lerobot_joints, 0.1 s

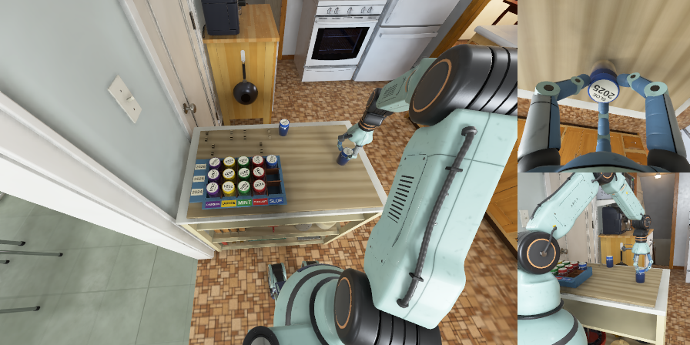R joints 24 36 89 4 48 -11, 494 -223 86, 0 0 -100, 96 -27 0, 45, tips 0 -31 147, 26 15 147, -26 15 147. Torso joints 278. Base. Head -4 58. Camera 41 205 684, 53 -4 -85, -7 -100 0
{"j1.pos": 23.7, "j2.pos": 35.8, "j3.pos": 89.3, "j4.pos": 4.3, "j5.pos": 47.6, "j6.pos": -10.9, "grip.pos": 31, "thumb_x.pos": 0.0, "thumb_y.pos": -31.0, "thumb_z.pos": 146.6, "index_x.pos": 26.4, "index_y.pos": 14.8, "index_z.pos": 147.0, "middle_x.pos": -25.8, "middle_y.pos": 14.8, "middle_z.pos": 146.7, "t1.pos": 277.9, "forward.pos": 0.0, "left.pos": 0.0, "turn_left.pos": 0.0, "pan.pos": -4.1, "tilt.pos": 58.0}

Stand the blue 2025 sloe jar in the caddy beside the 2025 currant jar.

{"j1.pos": 23.7, "j2.pos": 35.8, "j3.pos": 89.4, "j4.pos": 4.3, "j5.pos": 47.6, "j6.pos": -10.9, "grip.pos": 19, "thumb_x.pos": 0.0, "thumb_y.pos": -10.0, "thumb_z.pos": 138.6, "index_x.pos": 2.4, "index_y.pos": 1.8, "index_z.pos": 135.0, "middle_x.pos": -2.8, "middle_y.pos": 1.8, "middle_z.pos": 134.7, "t1.pos": 277.9, "forward.pos": 0.1, "left.pos": 0.0, "turn_left.pos": 0.0, "pan.pos": -4.2, "tilt.pos": 57.9}
